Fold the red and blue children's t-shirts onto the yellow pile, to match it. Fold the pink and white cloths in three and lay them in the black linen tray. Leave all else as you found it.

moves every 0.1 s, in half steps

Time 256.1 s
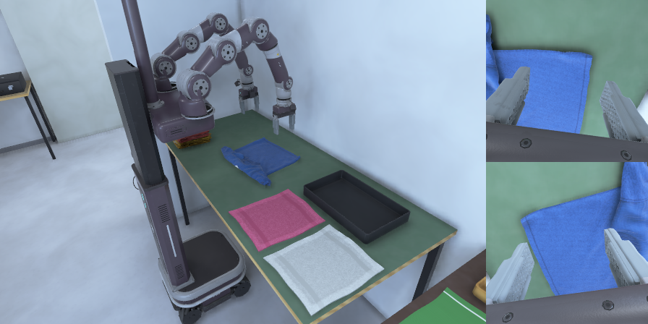C532 R538662581500600498413499451080e508546561 L499663652502600502587497549080e466546636

R499486521504500501500 L516474473495498505500
R499492511 L508484483
R497496505
L500496498
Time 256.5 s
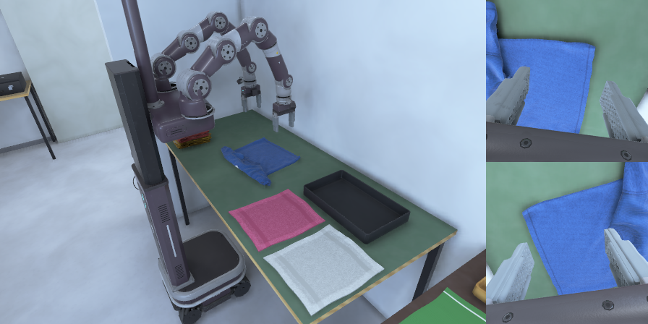C532 R538661584500600500413500450080e507545562 L501661649500600500587500549080e467544633

hold
hold
B498500500
B489500500
B473499500
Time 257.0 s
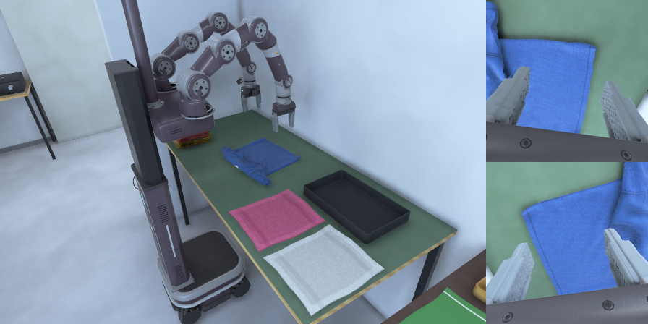C532 R538661583499600499413499450080e505545561 L501661648500600500587500549080e465544633

B459499500
B451499500
B450499500
B457499500
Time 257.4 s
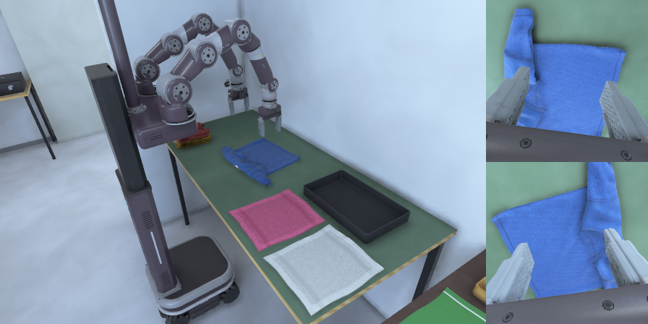C532 R519660572500600500413500450080e488544551 L482660637501600500587499549080e448543622

B470499499
B487500499
hold
hold
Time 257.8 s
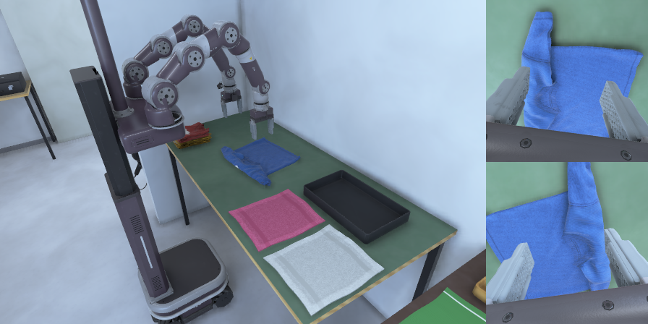C532 R513661568500600500413500451080e482545547 L476660633500600500587500549080e442544618

hold
hold
R490492492
hold
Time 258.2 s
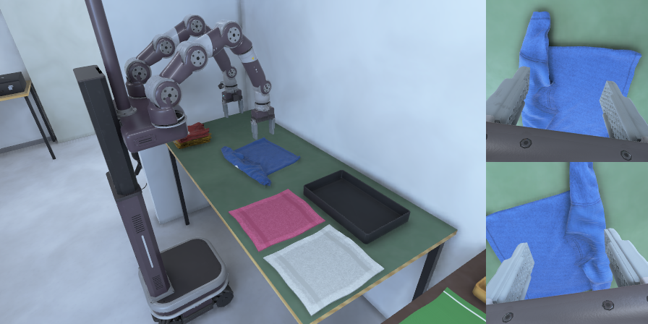C532 R513661568500600500413500451080e482545547 L476660634500600500587500549080e442544618

hold
hold
hold
hold
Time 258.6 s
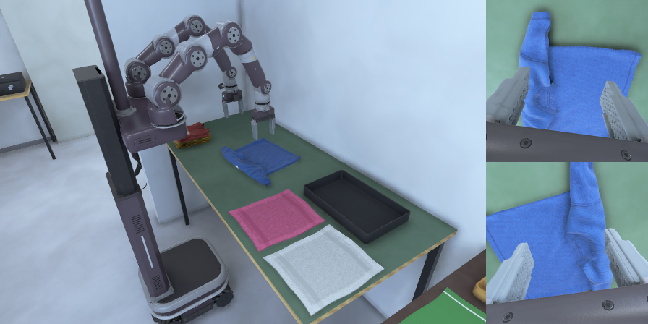C532 R514661569500600500413499451080e482545547 L477661634500600500587500549080e442544618

R495504497e500510500 L495504497e500510500
R498520499e502526500 L497520497e502526500
R498536499e502540501 L498536499e502540501
R500548500e505548503 L500548500e505550503
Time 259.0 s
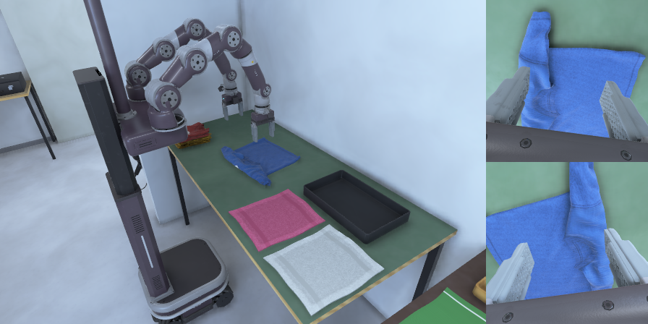C532 R513665568500600500413500451080e482550547 L476665633500600500587500549080e442549618

R500550500e505550503 L500550500e505550503
R498540500e502544501 L498540500e502544501
R498534499e500540500 L496536499e500540500
R497536497e500540500 L496536499e500542500
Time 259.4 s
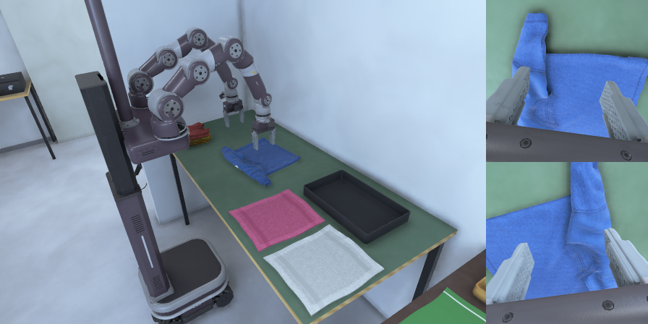C532 R513676569500600500413499451080e483559547 L476676634500600500587500549080e442558619

R498536499e500542500 L498536499e500542500
R498530500e498538499 L500530498e498536499
R498516500e498522499 L500516498e498522499
hold
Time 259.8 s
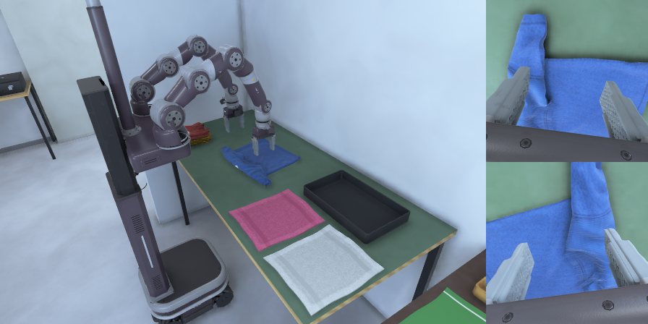C532 R513682568500600500413500451080e482566547 L476682634500600500587500549080e442565618

hold
hold
hold
R499502502500502500462 L500502494500500500464
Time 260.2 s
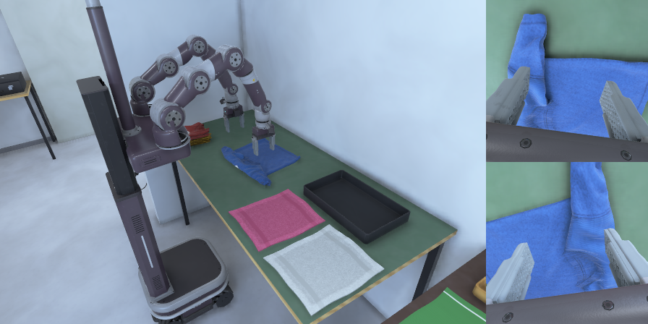C532 R513682568500600500413500451080e482566547 L476682634500600500587500549080e442565618

R495506505500504500500 L500506485
R490512511500506500500 L501512473
R486520518500508500500 L505520462500502500500
R485528522500512500500 L507528455
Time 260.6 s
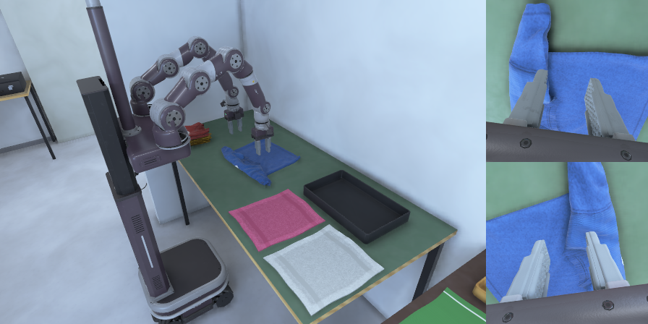C532 R512685571499600499411499455042e482569549 L477685628500600500587500548044e444567615

R486532520500514500500 L507532455
R486536520501514498500 L506536459
R485538516501514498500 L503538464500502498500
R489538513502514500500 L500540469
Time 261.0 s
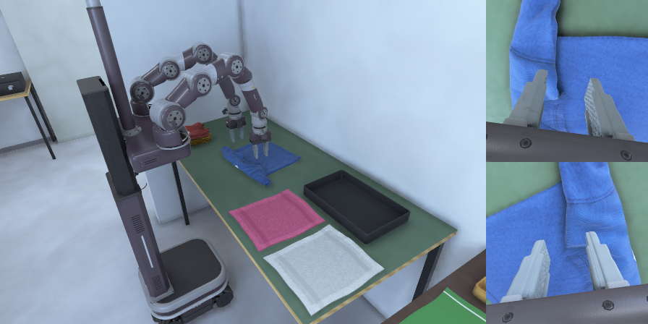C532 R509693576500600500406500465042e482575554 L479693619500600500588500548044e448573610

R490540511500514500500 L500540477500502500500
R494544508500510500500 L500542484
R495544503500506500500 L498544490
R494542501 L499544494
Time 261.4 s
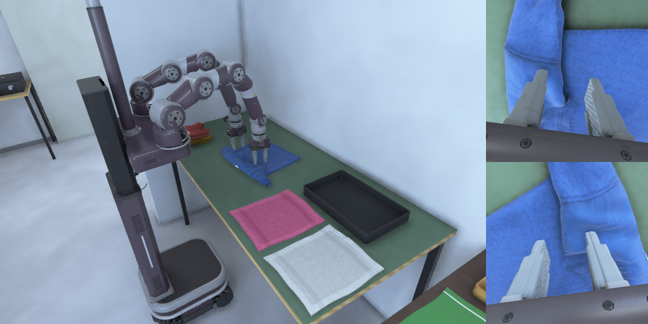C532 R508703577499600499404499472042e483584557 L479703616499600500588500547044e452581609

R494536501 L499538496
R496526499 L497526497
R498516499 L497516497
R498506499 L498506499
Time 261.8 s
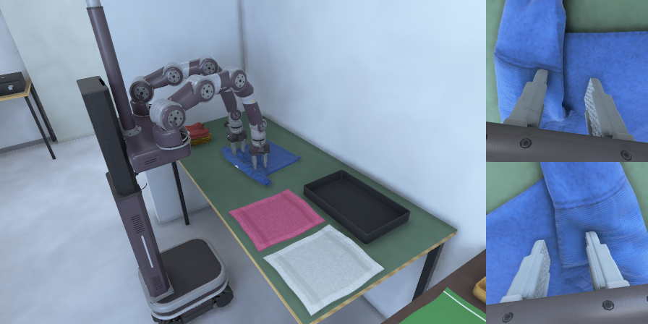C532 R507709578500600500404500472042e484590557 L479710615500600500588500547044e453587608

hold
hold
hold
R498502500 L500502500
R498504500 L500504500
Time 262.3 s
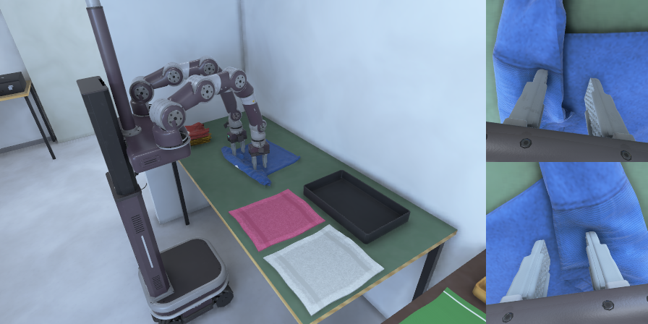C532 R507710578500600500404500472042e484590558 L479710615500600500588500547044e453588609

R498504499 L498506499
R500502498 L498506499
hold
hold
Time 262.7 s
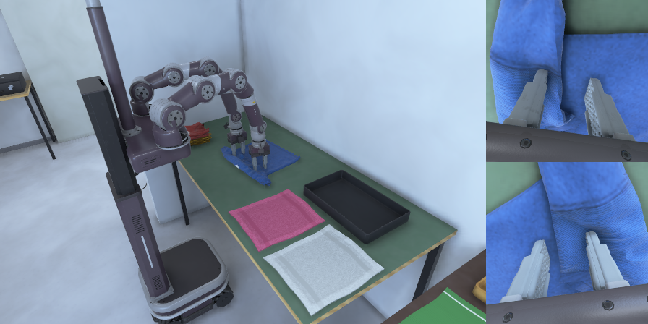C532 R507711578500600500404500472042e484591558 L479711615500600500588500547044e453589609

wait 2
R498502500
R498504500
R498502499
hold
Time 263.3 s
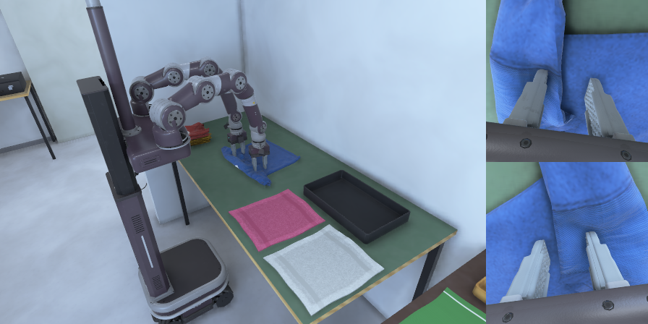C532 R507712578500600500404500472042e484592558 L479711615500600500588500547044e453589609

R498500499
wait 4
R498502499
hold
hold
hold
R491500496500502500490 L491498496500500500460
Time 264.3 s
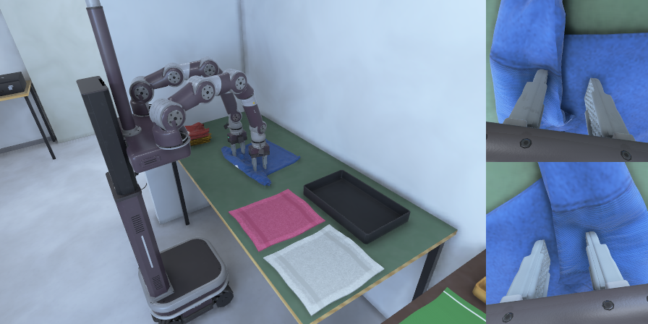C532 R507712578500600500404500472042e484592558 L479711615500600500588500547044e453589609

R482500494500502500490 L485498491500500500460
R478500493501500498490 L483498490500500500460
R480500495501500498490 L483498492500500498488
R487500497500500500490
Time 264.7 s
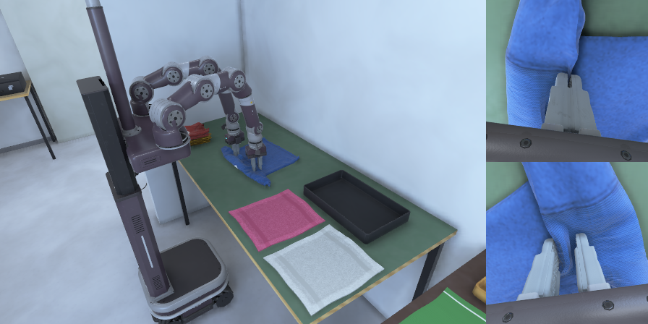C532 R503712576500600500404500473021e483590558 L475711613501600500588499547002e453588608

R495502497500500500490 L496498499
R500502498500500500490
R500500500500500500494
R500500500500500500494
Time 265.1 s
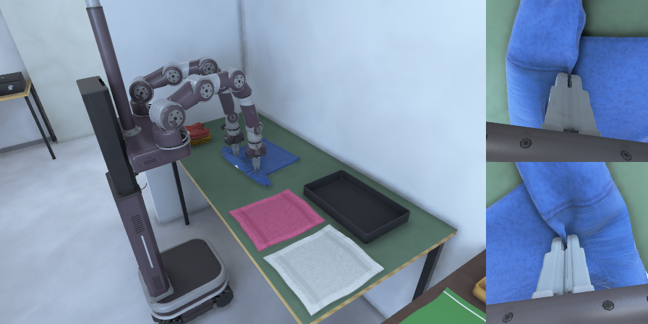C532 R503712576500600500404500473003e483590558 L475711613501600500588499547002e453587608

hold
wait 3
R498496499 L498494499
R497490497501498498500 L497488497
R495480495501496498500 L495480495
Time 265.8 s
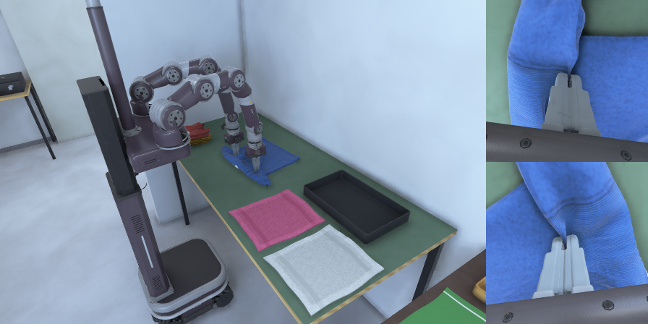C532 R503711576500600500404500472003e482589558 L475710613501600500588499547002e453586608

R492468494501496498500 L490472494501502498500
R487464491503496497500 L485468491501502496500
R485464489503494495500 L485468489501500496500
R483468488503494495500 L481472488501500496500
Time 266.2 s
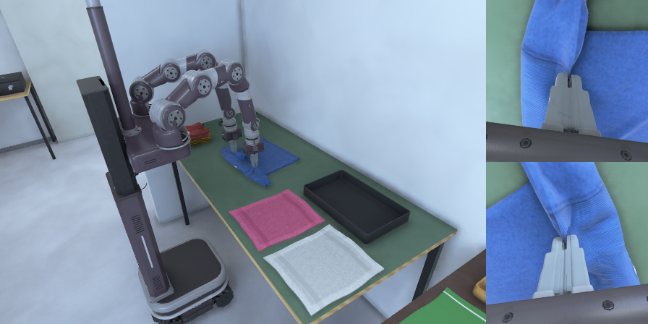C532 R501704574503600502405504469003e481581557 L473704612503600501589497546002e451579606

R480474485503496497500 L479476489501500496500
R477478481503496497500 L478478485501500496500
R472480480503496497500 L473482482499500496500
R469482477503496497500 L468484479501500496500
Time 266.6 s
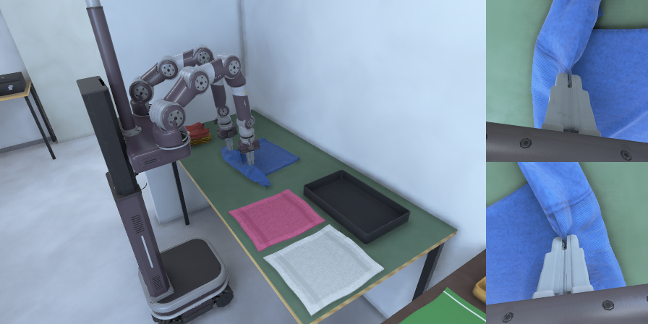C532 R496699571506600505406507466003e478575555 L468699609507600501588493546002e449573605

R466486473501494498500 L466486478501500496500
R467490475501494496500 L466492478501500496500
R467494475503496497500 L467496477499500496500
R466500473503496497500 L467500477499500496500
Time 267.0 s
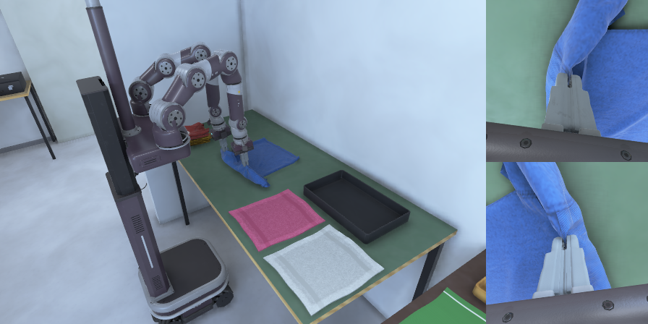C532 R489697565508599507408510463003e476571554 L461698604510599502588490546002e448571602

R467504475501496498500e501502504 L467504477499500496500e499500494
R465508474501496496500 L466508478499500496500e503510487
R467510475503496495500e499508504 L468510479501500496500e507514486
R470512479503494497500e500508498 L470512481501500496500e509518487
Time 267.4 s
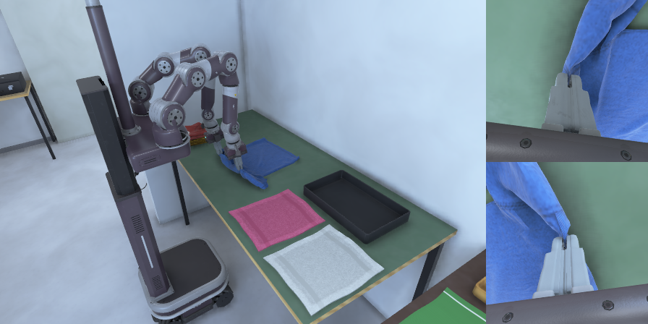C532 R482699560511599509409514460003e476572555 L454699599513599502588488546002e449572598

R474514480503494497500e503520505 L473514484499500494500e505510495
R477522483503496495500 L476520485499500494500e508528492
R480526486503494495500 L480526486500500494500
R485528489503494495500 L485528489500500494500
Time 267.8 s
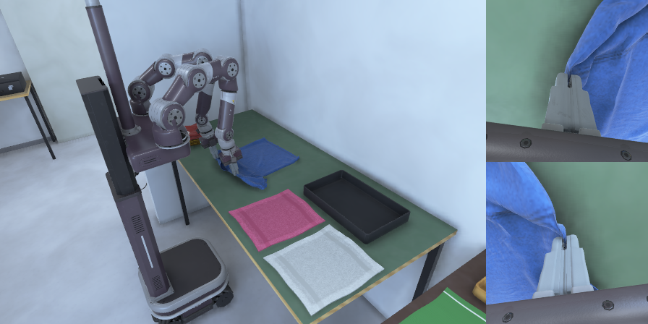C532 R477704556513598512412517456003e477578556 L449704596517598502587484546002e451578596

R489528490503496495500 L488526493499500494500
R490520492 L492520494499500496500
R493512498501498498500 L495512497
L496504499
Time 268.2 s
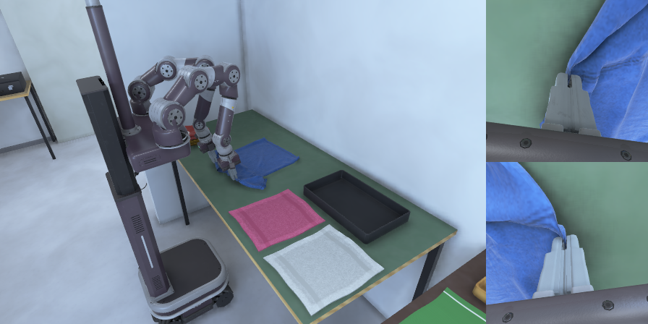C532 R475709555515598514413520455003e478585557 L447708595520598501587482546002e452584595

R498500499
hold
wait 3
L498500499
R497500497 L495500497
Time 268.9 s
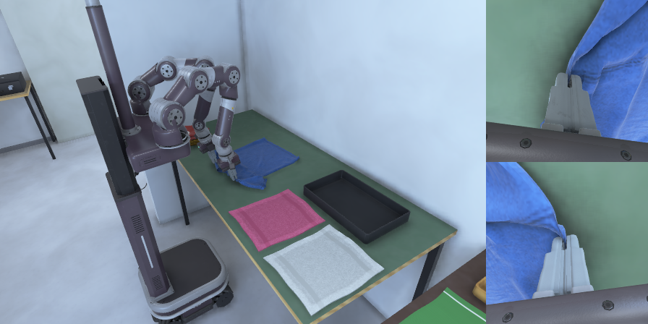C532 R475709555516598514413520455003e478585557 L447709595520598501587482546002e452585595

R494500493498500500500 L493502498
R492500492499500502500 L489502497
R492500492499500502500 L486502495500500502500
R491502490499500502500 L484502496
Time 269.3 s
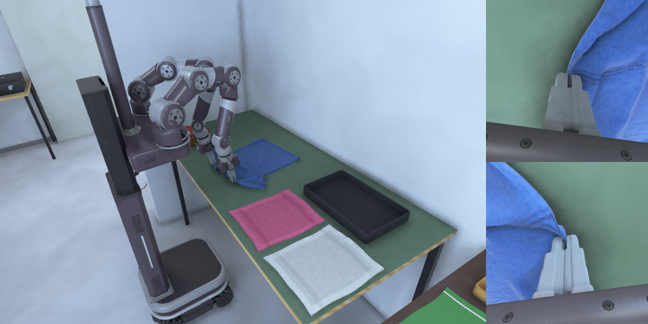C532 R474709553514598513413519454003e478585557 L445709594519598502587482546002e452586595

R491502490499500502500 L484504496500500502500
R492502492 L487504497
R495500495498500500500 L491502498
R495498497 L493500498499500502500
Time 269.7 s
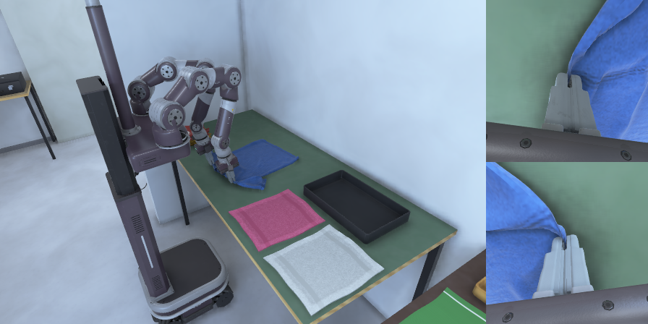C532 R473710551513598512413517454003e478586556 L443710594518598502587483546002e452587594

hold
hold
hold
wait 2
R497498497498500500531 L496498499500498500532
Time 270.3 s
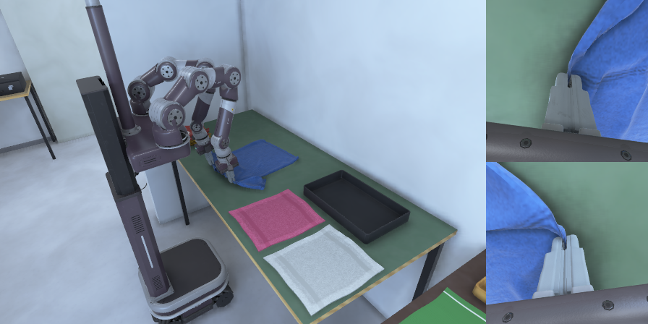C532 R473710551513598512413517454004e478586556 L443710594517598501587484546002e452587594

R495498495 L493498498
R490498494499500502500 L488496495500500502500
R485496491497502505500 L485496491499500504500
R483494488495502505500 L483496490500500506500
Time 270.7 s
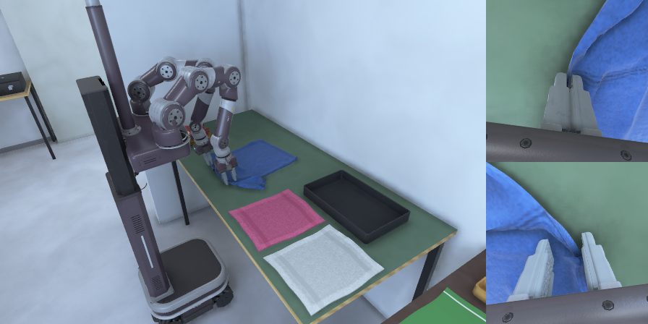C532 R470709550510599509412514455034e478586556 L440710592515599501587486547019e452586593

R480494486495500505500 L481496488500500506500
R480494486495500505500 L481494488500500506500
R480494486495500505500 L481494488500500506500
R483496488 L483496490500500506500
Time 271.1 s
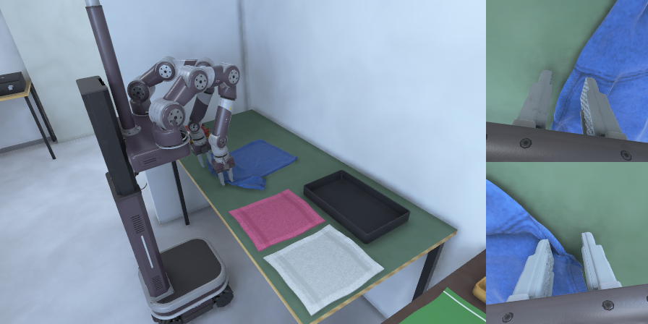C532 R466708547507600506412509454034e477585557 L436709590510599501588491547034e452585590

R485496489497500503500 L485496491500500506500
R488496493 L488496493499500504500
R493498496499500502500
L495498497
